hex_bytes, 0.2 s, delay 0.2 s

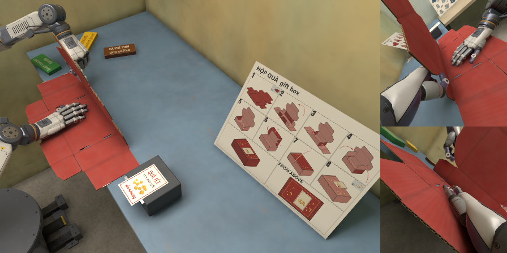R -456 859 728, 30 90 33, 60 -44 67, 30, tips 57 104 74, 27 144 94, 4 154 101, -18 145 97, -40 122 85. L -425 742 905, 3 100 -4, -65 5 76, 2, tips 35 -74 91, 25 -142 99, 6 -40 64, -10 -38 59, -21 -38 55. Camera 1604, 0 76 65, 100 1 0

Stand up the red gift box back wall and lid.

7FF800800800800800B648008008007FB7F780E8067F380F8027FC80F8008008008EE81485A70C80C80DFFF7FC7F47FB8368027FE800800800800800800800800800
